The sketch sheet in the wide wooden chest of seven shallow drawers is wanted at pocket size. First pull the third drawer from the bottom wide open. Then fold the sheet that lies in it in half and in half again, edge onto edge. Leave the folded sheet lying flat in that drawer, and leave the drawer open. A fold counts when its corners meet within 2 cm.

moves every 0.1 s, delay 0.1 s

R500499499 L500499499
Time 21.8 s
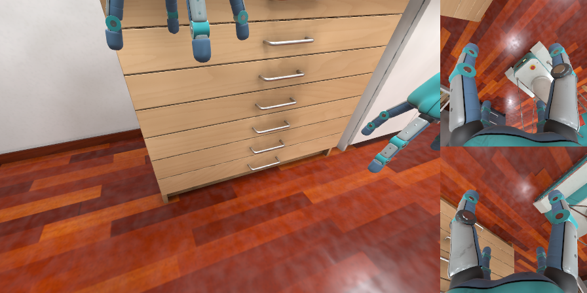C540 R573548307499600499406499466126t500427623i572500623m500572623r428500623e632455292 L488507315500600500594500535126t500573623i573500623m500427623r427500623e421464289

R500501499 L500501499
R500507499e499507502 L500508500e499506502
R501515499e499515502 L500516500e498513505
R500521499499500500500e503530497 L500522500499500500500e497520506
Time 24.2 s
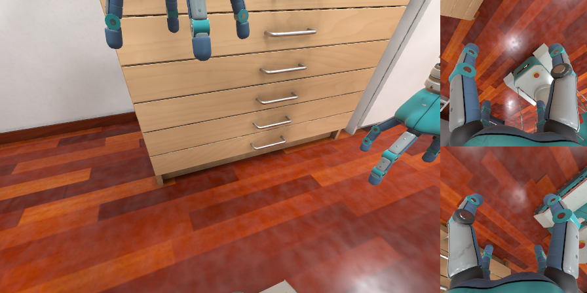C540 R573558309504600494408501461110t500438624i562500624m500562624r438500624e634474291 L489509313500600500594500535126t500573623i573500623m500427623r427500623e419466296

R488504547513493500500t500506500i490500500m500490500r510500500
R488503548513492500500t500505500i489500500m500489500r511500500
R489502545514492500500t500505500i488500500m500488500r512500500
R491500539514492500500t500506500i489500500m500489500r511500500
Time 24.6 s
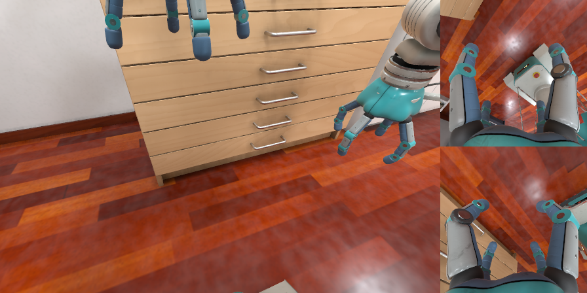C540 R568560330503599515413510452091t500445623i550500623m500550623r450500623e630485296 L489509313500600500594500535126t500573623i573500623m500427623r427500623e419465296

R493499531515492501500t500508500i489500500m500489500r511500500
R494498524516492501500t500508500i488500500m500488500r512500500
R496497519515491500500t500509500i490500500m500490500r510500500
R496497517515491500500t500508500i495500500m500495500r505500500
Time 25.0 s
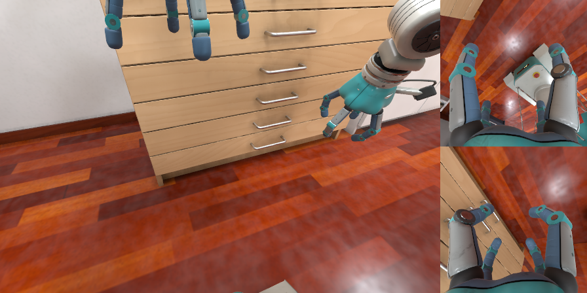C540 R565559343499593536419521445068t500455623i537500624m500537624r463500624e630488296 L489509313500600500594500535126t500573623i573500623m500427623r427500623e419465296

R496497517516491501500t500511500i496500500m500496500r504500500e502508491
R495496517516491501500t500503500i493500499m500493499r507500499
R496495518515491500500t500511497i482500494m500482494r518500494
R496496518515491500500t500502500i499500500m500499500r501500500
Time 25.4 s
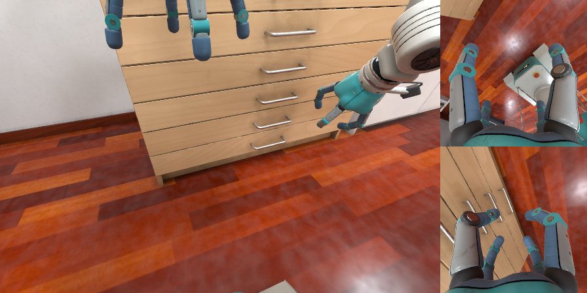C540 R563558351492582556427534441051t500464623i528500622m500528622r472500622e630491293 L489509313500600500594500535126t500573623i573500623m500427623r427500623e419466296

R496496518516491501500t500503500i505500501m500505501r495500501
R496496518516492501500
R496496518515492500500
R496496518515491500500
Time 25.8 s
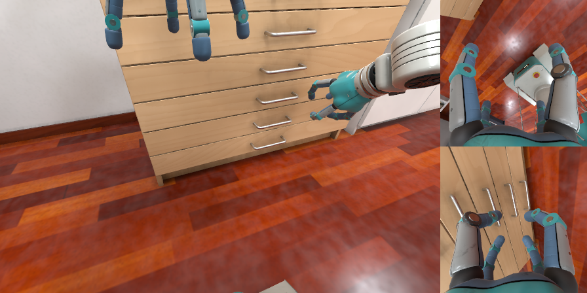C540 R561556360483567572435547441052t500467623i532500623m500532623r468500623e630495290 L489509313500600500594500535126t500573623i573500623m500427623r427500623e419466296

R496497518516491500500
R496497518516491501500
R496499518514492501500
R496502519512493500500
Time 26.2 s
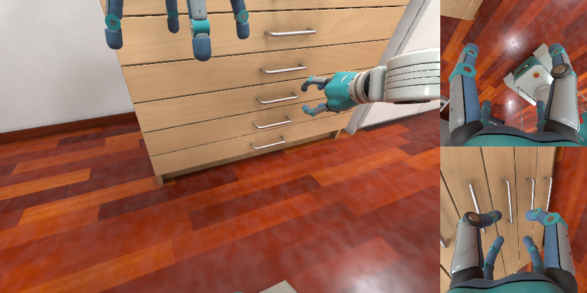C540 R559555368473549583442560445053t500467623i533500623m500533623r467500623e629502285 L489509313500600500594500535126t500573623i573500623m500427623r427500623e419466296

R494506521509495500500
R492511523
R492514522
R494512519
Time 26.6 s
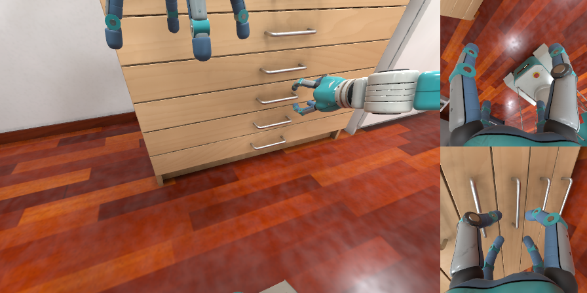C540 R556560378469542585444564448053t500467623i533500623m500533623r467500623e623511288 L489509313500600500594500535126t500573623i573500623m500427623r427500623e419466296

R496507511
R498502504
hold
hold
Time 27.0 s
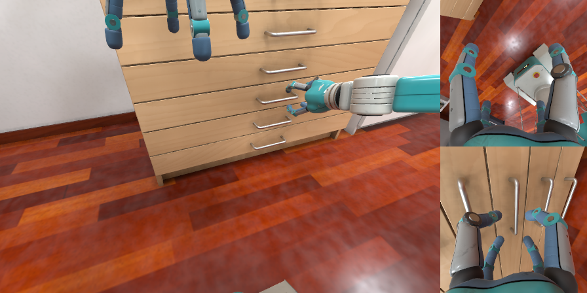C540 R554563381469542585444564447053t500467623i533500623m500533623r467500623e621513290 L489509313500600500594500535126t500573623i573500623m500427623r427500623e419466296

hold
hold
hold
R501497500
hold
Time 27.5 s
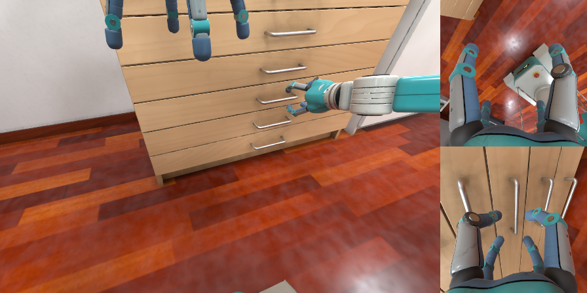C540 R554563381469542585444564447053t500467623i533500623m500533623r467500623e621513290 L489509313500600500594500535126t500573623i573500623m500427623r427500623e419466296

hold
hold
R498502506t500504500i495500500m500495500r505500500
R495506514
R492510520t500504500i495500500m500495500r505500500
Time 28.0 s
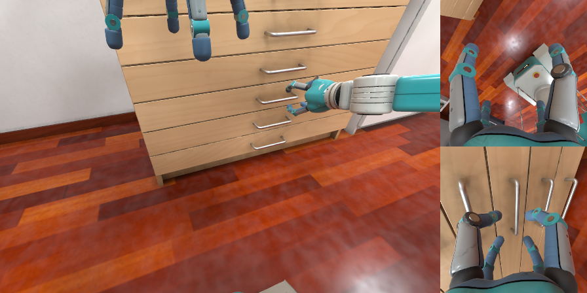C540 R554563383469542585444564448049t500468623i531500623m500531623r469500623e619514292 L489509313500600500594500535126t500573623i573500623m500427623r427500623e419466296

R491512523t500504500i495500500m500495500r505500500
R491514525t500504500i495500500m500495500r505500500
R492513525t500504500i495500500m500495500r505500500
R493511521t500504500i495500500m500495500r505500500
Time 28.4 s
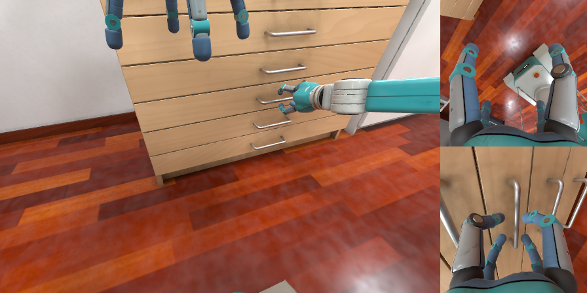C540 R550570394469542585444564448039t500473623i526500623m500526623r474500623e610519299 L489509313500600500594500535126t500573623i573500623m500427623r427500623e419466296

R494508516t500504500i495500500m500495500r505500500
R496504508t500504500i495500500m500495500r505500500
R499499502t500504500i495500500m500495500r505500500
Rt500504500i495500500m500495500r505500500
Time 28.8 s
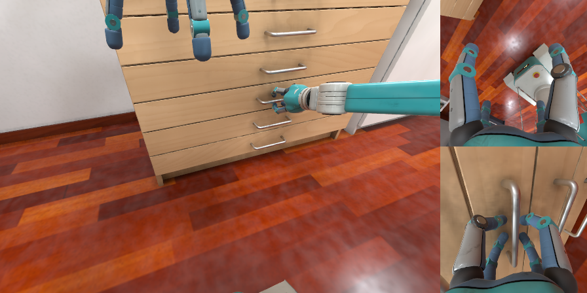C540 R548573399469542585444564448028t500478623i520500623m500520623r480500623e606521302 L489509313500600500594500535126t500573623i573500623m500427623r427500623e419466296

Rt500504500i495500500m500495500r505500500
Rt500504500i495500500m500494500r506500500
Rt500504501i494500500m500494500r506500500
R500499500t500504501i494500500m500494500r506500500
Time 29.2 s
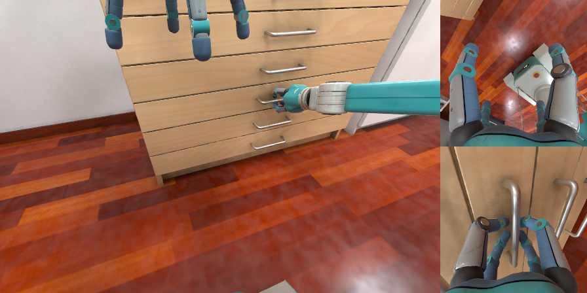C540 R548573399469542585444564448018t500483623i515500623m500514624r486500624e606521302 L489509313500600500594500535126t500573623i573500623m500427623r427500623e419466296

Rt500505500i494500500m500494500r506500500
Rt500506499i494500499m500494499r506500499
Rt500506499i494500499m500494499r506500499
Rt500505500i494500500m500494500r506500500
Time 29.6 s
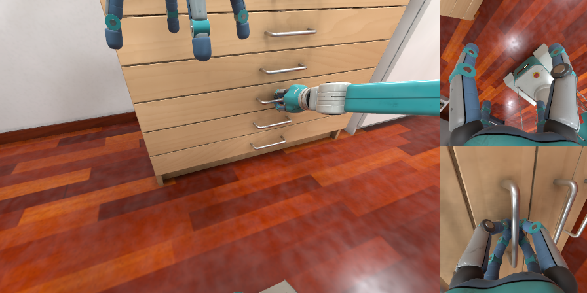C540 R548573399469542585444564448006t500489623i508500623m500508624r492500624e606521302 L489509313500600500594500535126t500573623i573500623m500427623r427500623e419466296

Rt500505500
Rt500505500i495500499m500495499r505500499
Rt500504499m500494498
Rt500506497i490500495m500489495r510500495
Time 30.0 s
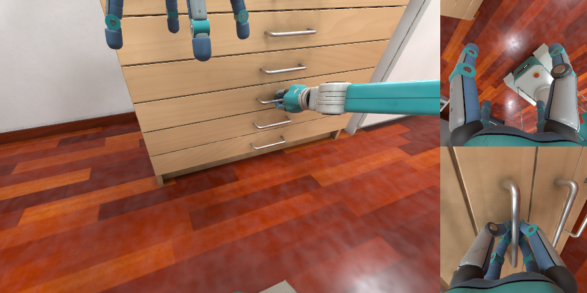C540 R548573399469542585444564448002t500492625i507500625m500508626r493500625e606521302 L489509313500600500594500535126t500573623i573500623m500427623r427500623e419466296

R501498498
R502498495
R504498492
R505498488i490500496
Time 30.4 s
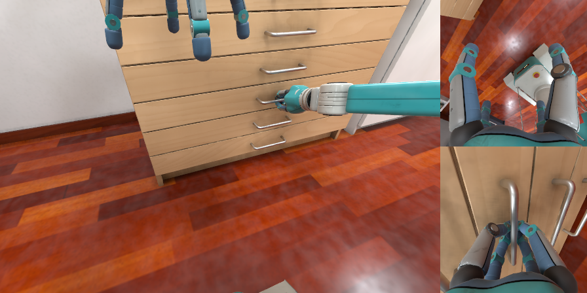C540 R548573398469542585444564447001t500492624i507500625m500507626r494500625e606521301 L489509313500600500594500535126t500573623i573500623m500427623r427500623e419466296

R507499482t500510495i483500493m500482493r517500494
R510501474t500520487i470500481m500469481r531500482
R513501464t500528479i460500466m500458466r543500466
R516501458i460500465r543500464
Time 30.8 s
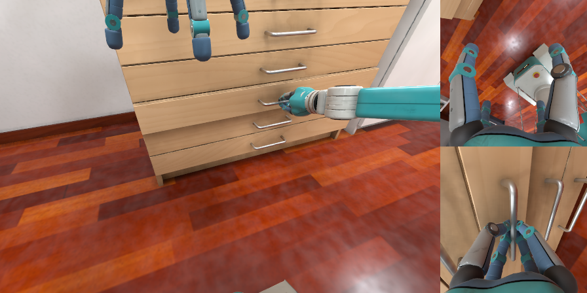C540 R551572390469542585444564448001t500492624i506500626m500506627r494500627e612521294 L489509313500600500594500535126t500573623i573500623m500427623r427500623e419466296

R518501453i461500466 L500498499
R519501450r541500465
R519501448
R519501448
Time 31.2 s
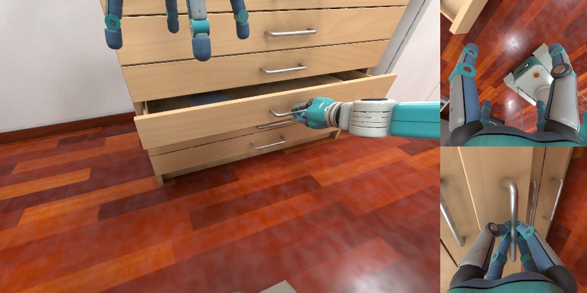C540 R558572372468542585444564448000t500492624i506500626m500506627r494500627e620520278 L489509312500600500594500535126t500573623i573500623m500427623r427500623e419466296

R519501448
R519501448
R519501447
R519501447
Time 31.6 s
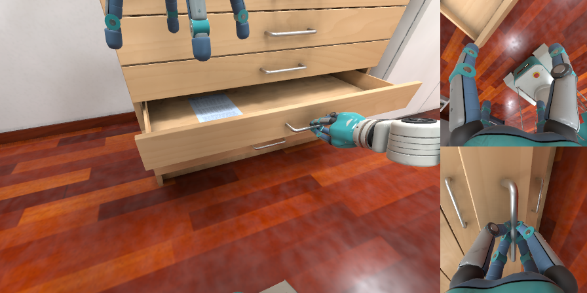C540 R565572354469542585444564448000t500492624i506500626m500506627r494500627e625517259 L489509313500600500594500535126t500573623i573500623m500427623r427500623e419465296

R519501447
R519501448499500499500
R519501448
R519501448
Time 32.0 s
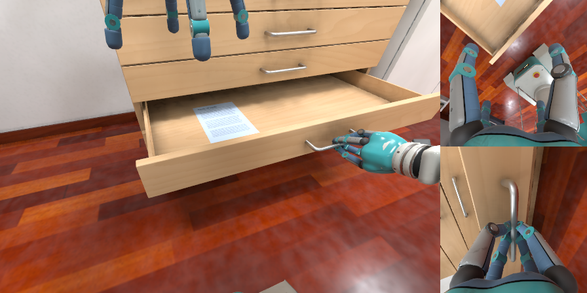C540 R572572335469542585444565448000t500492624i506500626m500506627r494500627e623514236 L489509313500600500594500535126t500573623i573500623m500427623r427500623e419466296

R519501450
R517501455
R514501462
R512501468
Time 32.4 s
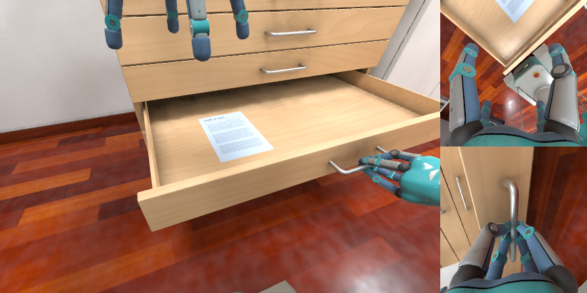C540 R577572319468542585444565448000t500493624i505500626m500506627r494500627e608513212 L489509313500600500594500535126t500573623i573500623m500427623r427500623e419466296

R510501474
R508501478
R507501482
R506501486
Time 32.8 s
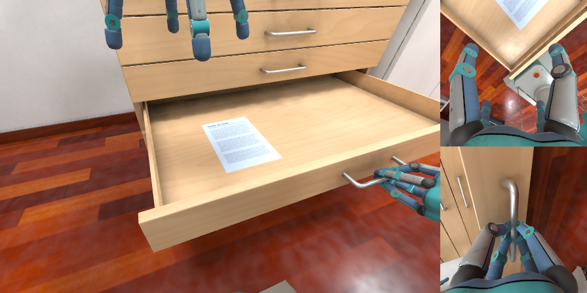C540 R580572313468541585444565448000t500493624i505500626m500506627r494500627e599513204 L489509313500600500594500535126t500573623i573500623m500427623r427500623e419466296

R504501489
hold
hold
hold
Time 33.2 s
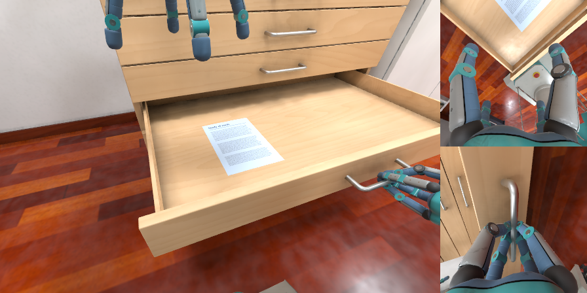C540 R580572312468541585444565448000t500493624i505500626m500506627r494500627e598513204 L489509313500600500594500535126t500573623i573500623m500427623r427500623e419466296

R500499500500500500500
hold
Rt500524482
Rm500459465
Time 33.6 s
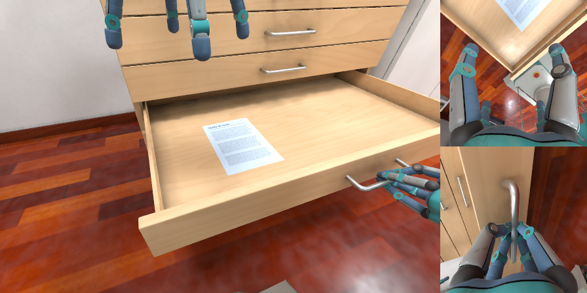C540 R580572312468541585444565448000t500494623i505500626m500506627r495500626e599513204 L489509313500600500594500535126t500573623i573500623m500427623r427500623e419466296

R500498500
hold
Rt500523483
Rt500522483m500460465r539500466
Ri463500467
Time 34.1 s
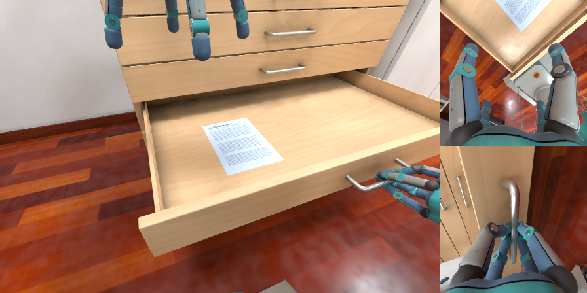C540 R580572313468542585444565448000t500494623i505500626m500506627r495500626e599513204 L489509313500600500594500535126t500573623i573500623m500427623r427500623e419465296

Rr538500465
Rt500521483m500461465
Ri464500467r537500466
Rt500516487i470500475m500468474r531500475
Rt500505495i489500492m500489492r511500492
Rt500497500i504500499m500505499r495500499
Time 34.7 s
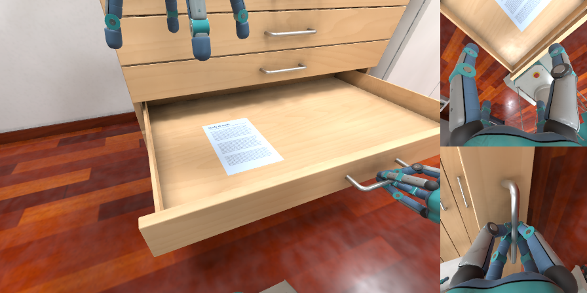C540 R580572313468541585444565448000t500494622i505500625m500506626r495500626e599513204 L489509313500600500594500535126t500573623i573500623m500427623r427500623e419465296

Rt500495500i506500499m500507499r494500498
Rt500493500i510500499m500510499r490500499
Rt500486500i516500498m500515498r484500498
Rt500480500i522500498m500520498r479500499
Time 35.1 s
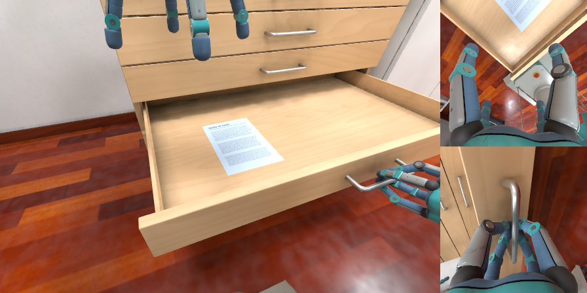C540 R580572313468541585444565448012t500487622i512500624m500513625r488500624e599513204 L489509313500600500594500535126t500573623i573500623m500427623r427500623e419466296

Rt500478501i522500499m500521499r478500499
Rt500487501i515500500m500515500
Ri507500501m500508500r492500500
hold
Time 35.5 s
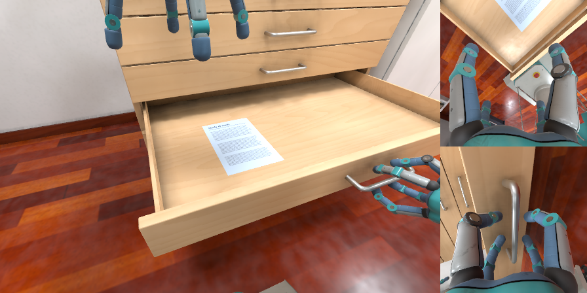C540 R580572313468541585444565448054t500466623i534500623m500534624r467500623e599513204 L489509313500600500594500535126t500573623i573500623m500427623r427500623e419466296

Rt500501500m500500499
Ri499500500m500499500
R500499500m500499500
Rr501500500
Ri499500500m500499500
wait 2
R501498498
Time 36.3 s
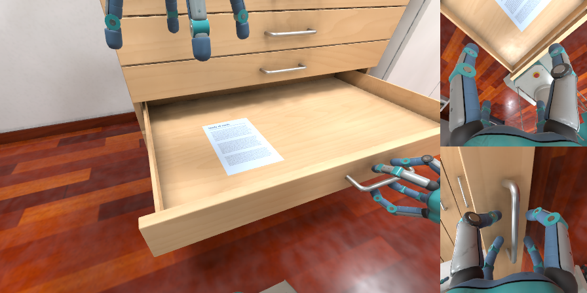C540 R580572313468542585444565448054t500466623i534500623m500534623r466500623e599513204 L489509313500600500594500535126t500573623i573500623m500427623r427500623e419466296

R505494487499500500500
R509490474
R510487472
R508486477
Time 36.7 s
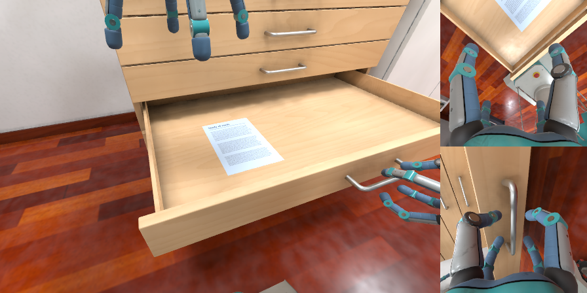C540 R583569305469542585444564447054t500466623i533500623m500534623r466500623e594507197 L489509313500600500594500535126t500573623i573500623m500427623r427500623e419466296

R505490486500500500500
hold
hold
hold
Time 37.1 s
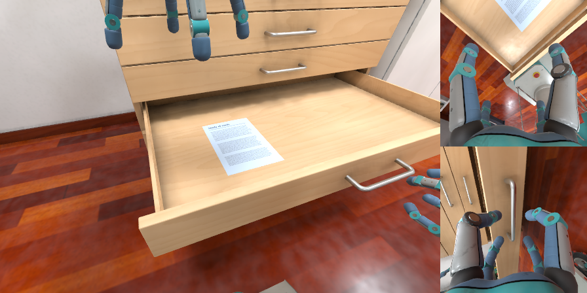C540 R585566300469543585444564447054t500466623i533500623m500534623r466500623e592505194 L489509313500600500594500535126t500573623i573500623m500427623r427500623e419466296

hold
hold
hold
R499500500
hold
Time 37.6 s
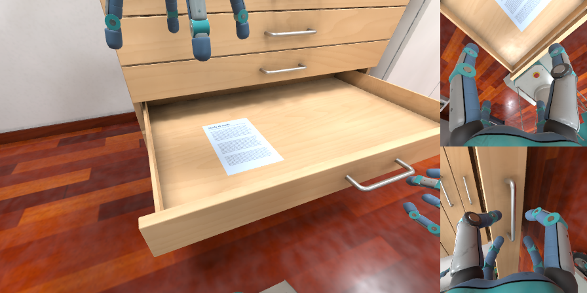C540 R584566301469542585444564447054t500466623i533500623m500534623r466500623e592505195 L489509313500600500594500535126t500573623i573500623m500427623r427500623e419466296

hold
hold
R500486501503500501500t500492500i508500500m500508500r492500500 L496501502500497500500t500492500i492500500m500508500r508500500
R499471504506500502500t500484500i516500500m500516500r484500500 L492505504500495500500t500488500i488500500m500512500r512500500
